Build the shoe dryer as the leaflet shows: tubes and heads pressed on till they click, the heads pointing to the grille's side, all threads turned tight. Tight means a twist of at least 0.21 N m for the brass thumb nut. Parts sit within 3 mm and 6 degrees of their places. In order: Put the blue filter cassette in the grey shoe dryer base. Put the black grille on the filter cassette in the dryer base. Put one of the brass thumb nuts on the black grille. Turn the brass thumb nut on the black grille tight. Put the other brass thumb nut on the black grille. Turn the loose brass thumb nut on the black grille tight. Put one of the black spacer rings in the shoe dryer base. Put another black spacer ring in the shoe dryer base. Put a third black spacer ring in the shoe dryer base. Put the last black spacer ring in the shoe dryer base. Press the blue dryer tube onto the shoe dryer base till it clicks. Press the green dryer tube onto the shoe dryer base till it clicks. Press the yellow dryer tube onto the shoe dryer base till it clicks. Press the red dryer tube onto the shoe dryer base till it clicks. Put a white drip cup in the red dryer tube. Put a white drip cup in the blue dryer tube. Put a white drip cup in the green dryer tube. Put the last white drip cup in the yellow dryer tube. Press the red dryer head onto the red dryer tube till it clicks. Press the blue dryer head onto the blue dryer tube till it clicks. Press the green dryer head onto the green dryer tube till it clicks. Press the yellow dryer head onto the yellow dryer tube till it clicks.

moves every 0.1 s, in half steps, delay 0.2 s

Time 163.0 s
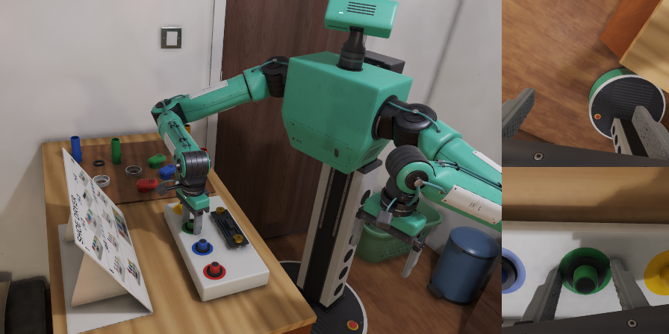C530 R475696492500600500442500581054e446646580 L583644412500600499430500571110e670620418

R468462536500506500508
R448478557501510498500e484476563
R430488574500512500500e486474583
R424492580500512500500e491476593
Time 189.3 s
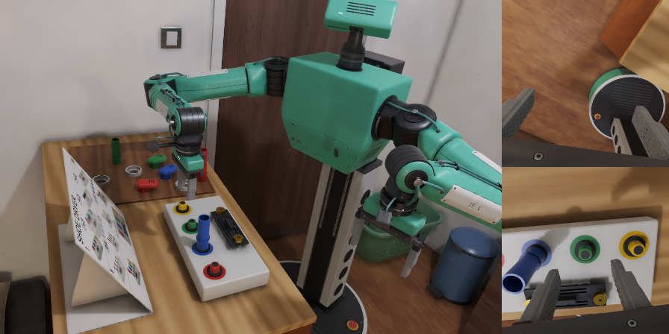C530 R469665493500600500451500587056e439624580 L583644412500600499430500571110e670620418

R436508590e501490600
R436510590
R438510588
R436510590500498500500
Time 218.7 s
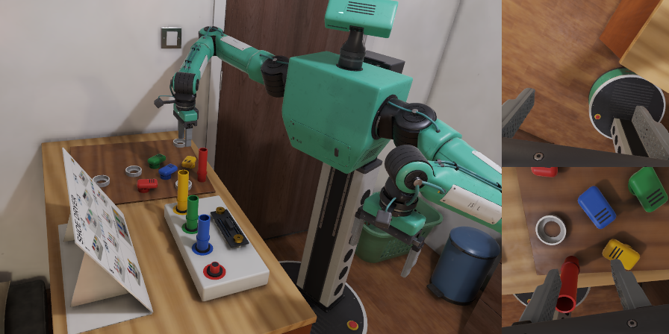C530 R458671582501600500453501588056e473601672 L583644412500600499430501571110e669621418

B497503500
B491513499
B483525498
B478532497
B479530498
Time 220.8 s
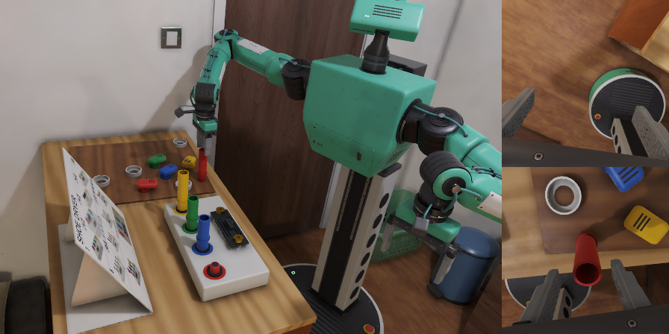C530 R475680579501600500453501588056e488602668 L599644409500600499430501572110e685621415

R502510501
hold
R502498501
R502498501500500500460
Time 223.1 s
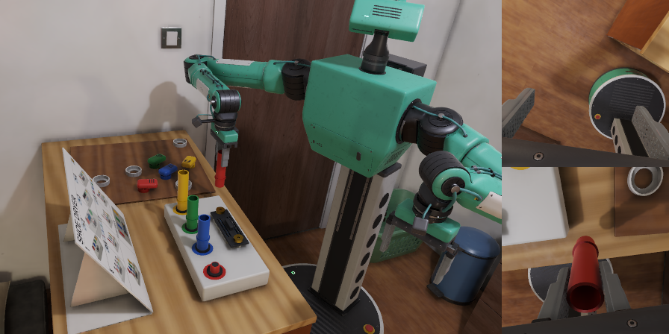C530 R494670545500600500455500589031e464620635 L599644409500600499430501572110e685621415

R526472405
R525474404
R521480402498502499500e492500384
R515488401e497476392
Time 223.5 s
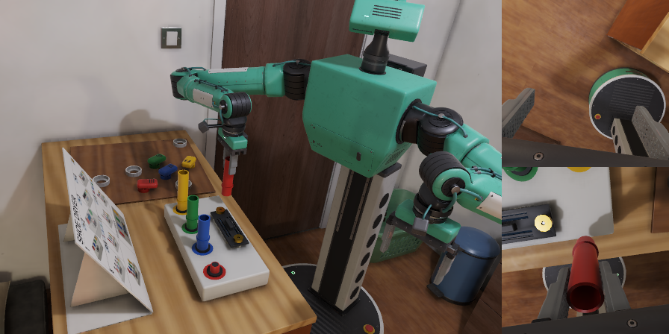C530 R501664523500600500456500590031e456625606 L599644409500600499430501572110e685620415

R508494401499502502500e502476400
R506496400e509490402
R502498400e515496408
R495498398498502499500
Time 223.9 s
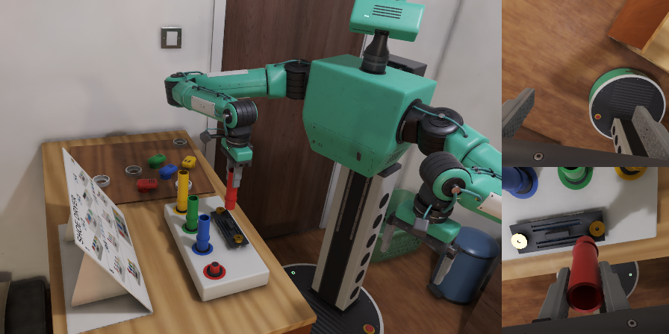C530 R504662501500600501457500590031e455622581 L599644409500600499430501572110e685620415

R492500400
R487500400
R482500401
R479500402497502501500
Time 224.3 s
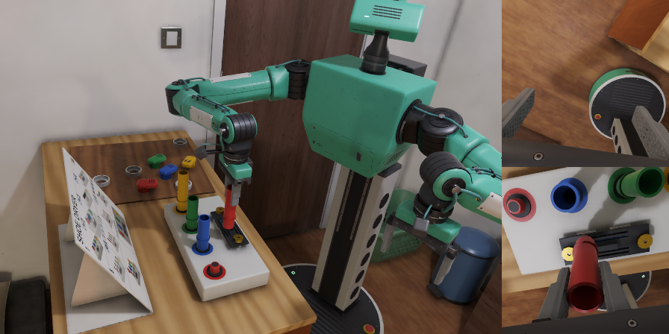C530 R503662478501600501458500591031e460621562 L599644409500600499430501572110e685620415

R476502407
R474504413
R477512431499502502500
R482518453
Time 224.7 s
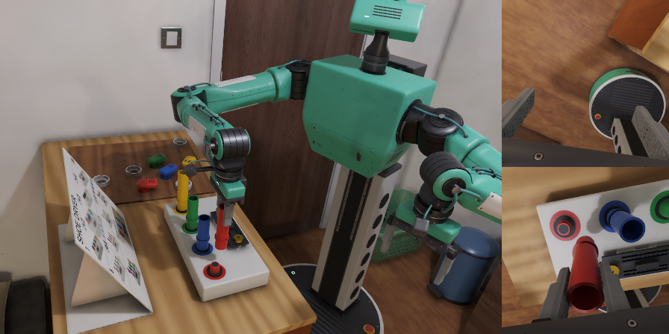C530 R498662456501600500459500591031e467620545 L599644409500600499430501572110e685620415

R489512479
hold
hold
hold
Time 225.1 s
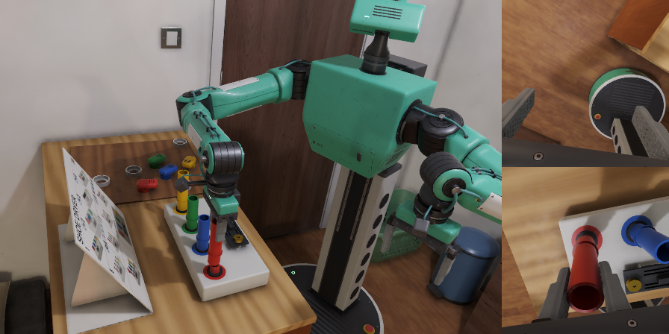C530 R495665447500600500460500592031e472620537 L599644409500600499430500572110e685620415

hold
hold
hold
R498498503
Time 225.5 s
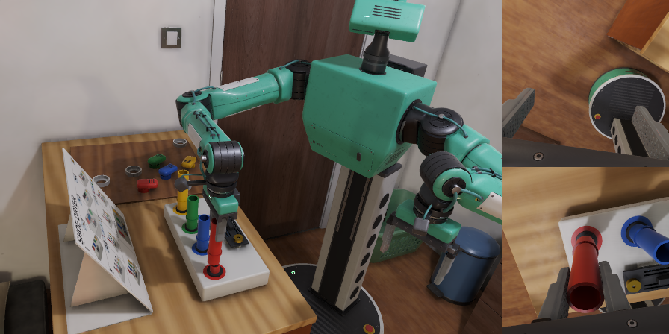C530 R495665447500600500460500592031e472621537 L599644409500600499430500572110e685620415

hold
hold
hold
R505500508498500496500e497500505
R507502511
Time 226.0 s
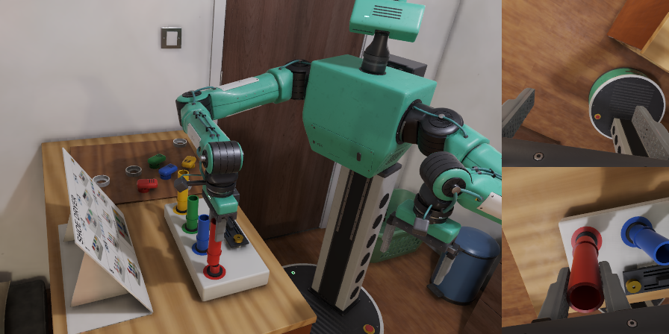C530 R495665447500600500460500592031e472621537 L599644409500600499430500572110e685620415

R503504511498500496500
R502508508
R502510504
R502512501
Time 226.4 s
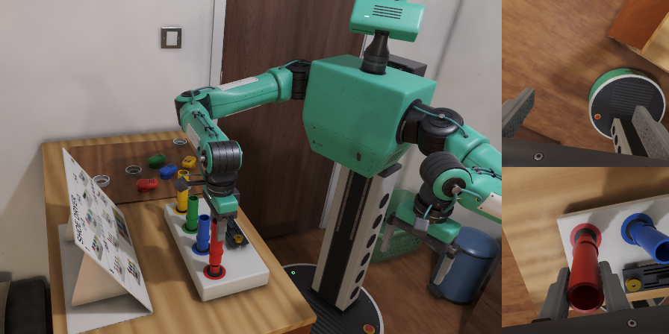C530 R495666449502600499460502592031e470621539 L599644409500600499430500572110e685620415

R501512503
R500514504
R500518504
R501520503
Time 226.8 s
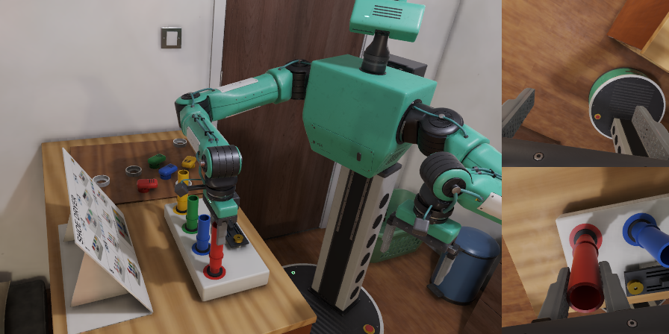C530 R496669449503600499460502592031e471623539 L599644409500600499430500572110e685620415

R501520503
R501518503
R501518503
R501524503
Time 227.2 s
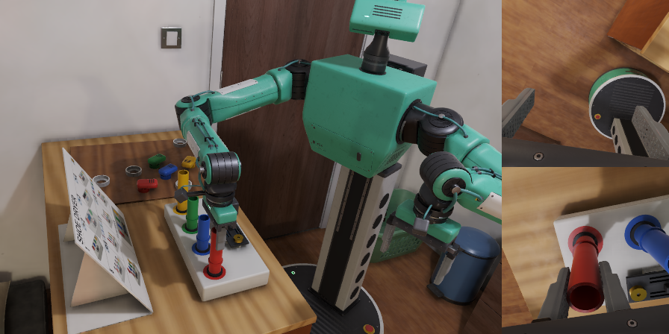C530 R496673449502600499460502592031e471625540 L599644409500600499430500572110e685620415

R499528502
R501530503
hold
hold
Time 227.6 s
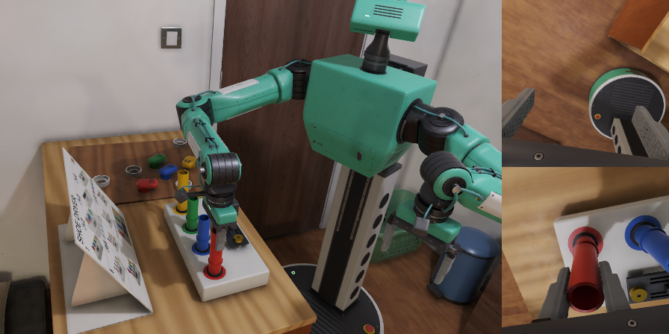C530 R496673449502600499460502592031e471625539 L599644409500600499430500572110e685620415

R501516503
R501502503
R501496503
R501494503
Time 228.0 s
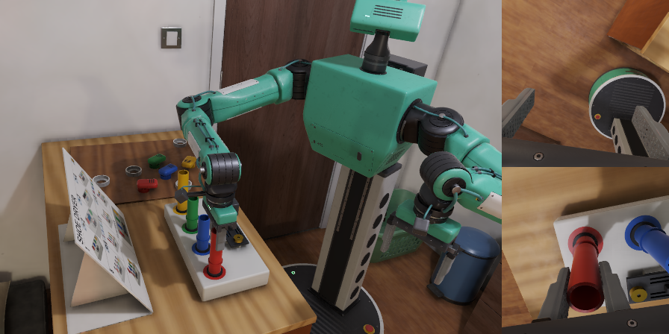C530 R496673449502600499460502592031e471626539 L599644409500600499430501572110e685621415

hold
hold
hold
R501494503500500500517
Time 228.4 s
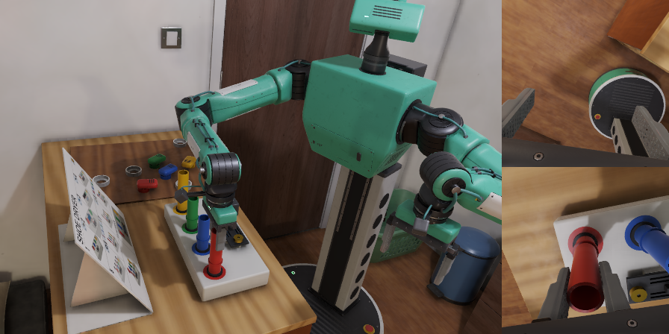C530 R496673449502600499460502592031e471626539 L599644409500600499430500572110e685621415

hold
hold
hold
hold
hold
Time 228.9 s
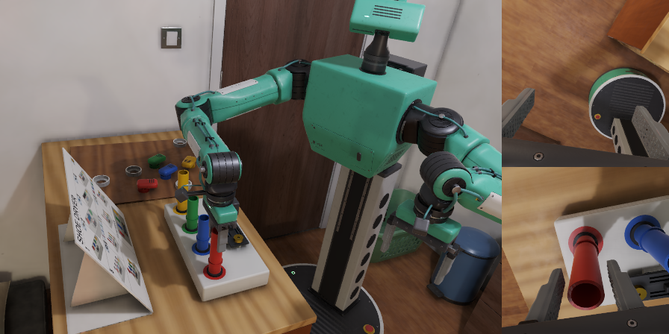C530 R496673449502600499460502592048e471625539 L599644409500600499430500572110e685620415

R500468504502500501500e499474494
R499436509502500504500e497460493
R499426516e494462499
R498440529499500502532
R496462559500498500500
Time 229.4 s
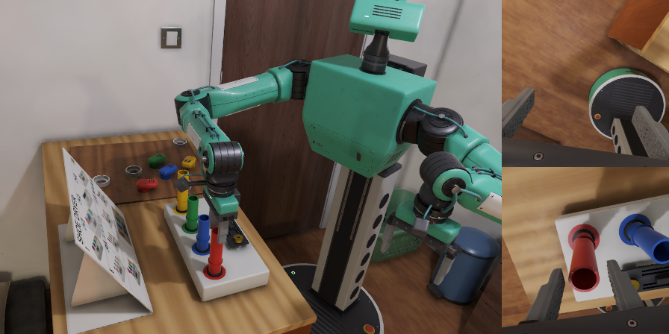C530 R496664449500600500460500592048e471620539 L599644409500600499430500572110e685620415

R494488588
R491506605
R488518610500498500500
R488526610
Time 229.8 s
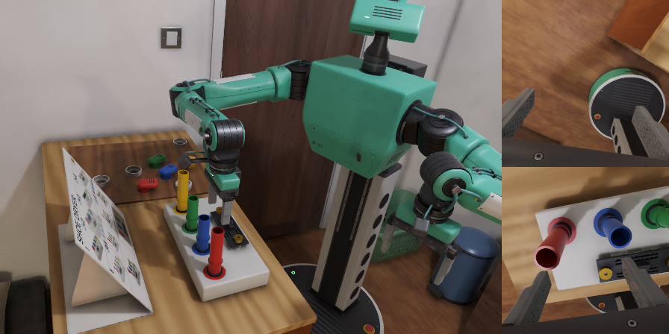C530 R495658463500600500459500591080e465618548 L599644409500600499430500572110e685621415

R486530609
R482532607e477512604
R478534607501498498500
R476534606
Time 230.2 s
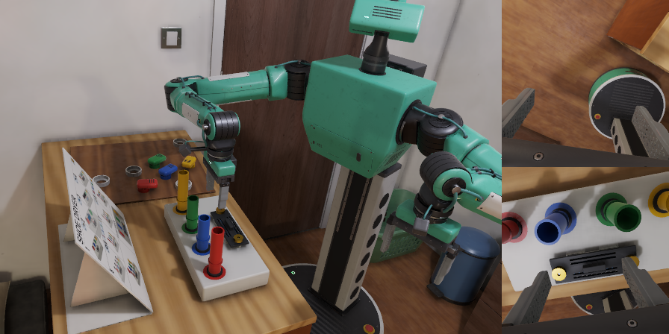C530 R492664487500600499458501591080e458622569 L599644409500600499430500572110e685621415

R475534604
R470532604
R467532602503498499500
R465532601
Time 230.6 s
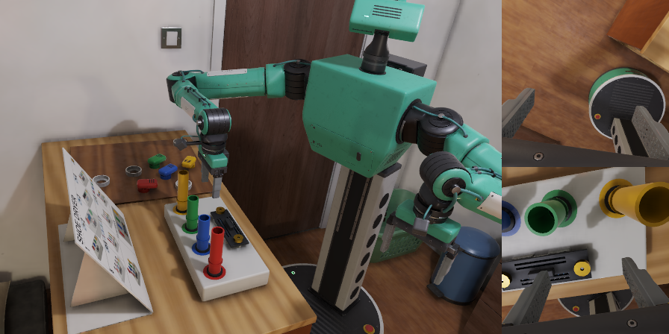C530 R486671509500600499458501591080e455624594 L599644409500600499430500572110e686620415

R463532600500498500500
R461532596
R458532597e532476603
R457532596501498498500e535468598
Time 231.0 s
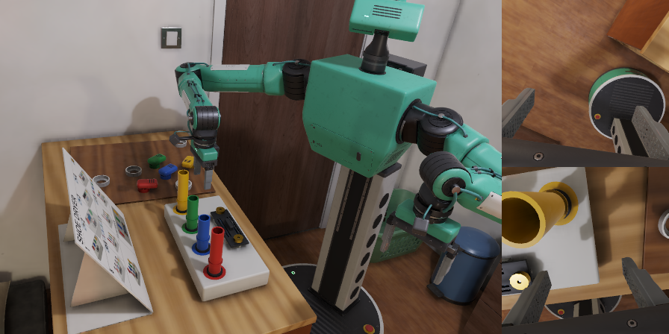C530 R478679531500600499456500590080e459624619 L599644409500600499430500572110e685620415

R453532593
R453532591
R453530586
R462526568
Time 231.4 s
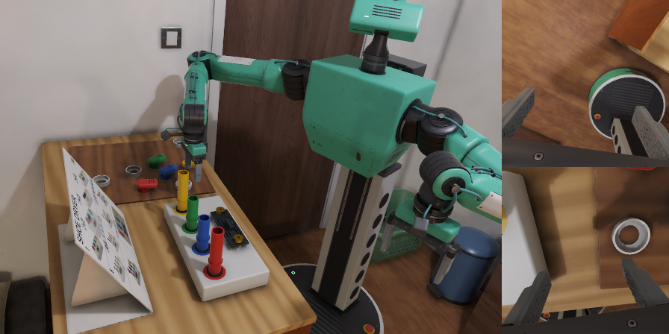C530 R469685549501600500455501589080e467618641 L599644409500600499430501572110e685621415

R472522549500498500500
R484512525
hold
hold
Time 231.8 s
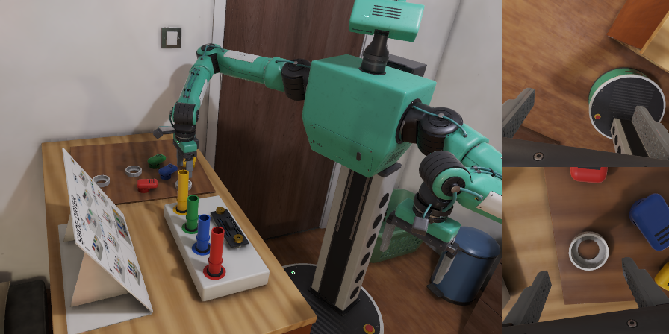C530 R460692565500600500454501589080e474614653 L599644409500600499430501572110e685621415

hold
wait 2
R503498499
hold
hold
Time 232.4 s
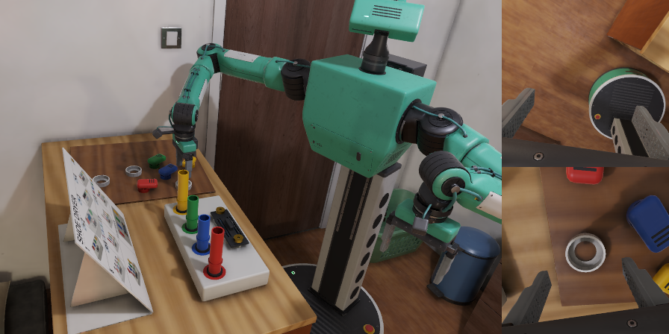C530 R459692565500600500454500589080e475613654 L599644409500600499430501572110e685621415

hold
R503534502
R503566502
R502564501
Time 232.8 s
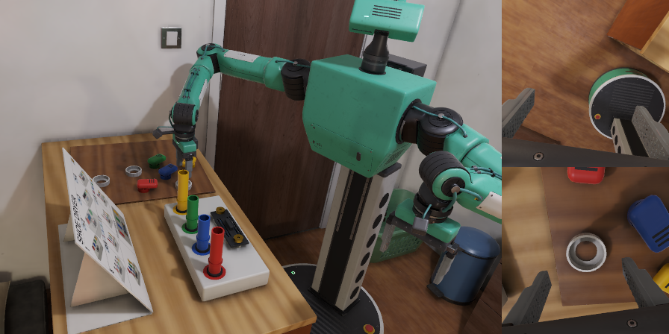C530 R459692565500600500454500589080e474613654 L599644409500600499430501572110e685621415

R502544501
R502524501
R501508503
R502502501
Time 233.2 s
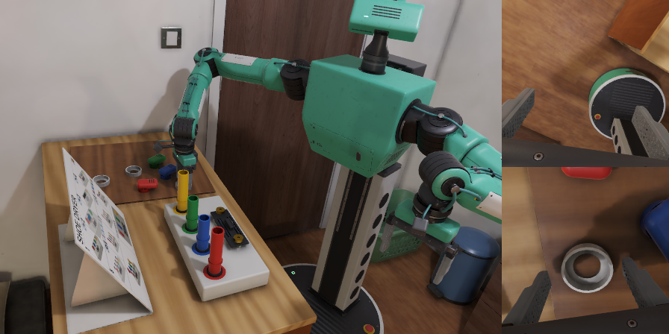C530 R460705565500600500454500589080e473617651 L598644409500600499430501572110e685621415

hold
hold
R502498501500500500473
hold
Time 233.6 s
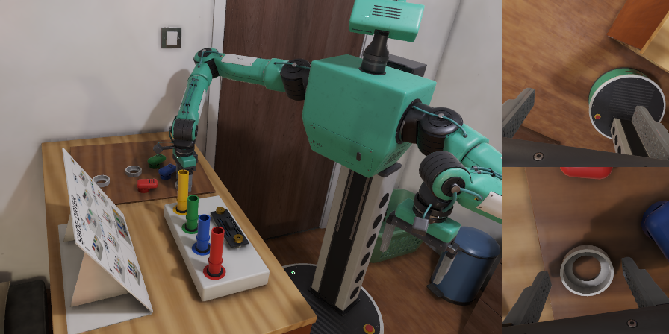C530 R460706565500600500454500589080e473617651 L599644409500600499430501572110e685621415

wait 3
R502498501500500500494
hold
hold
R508476491
R517452477
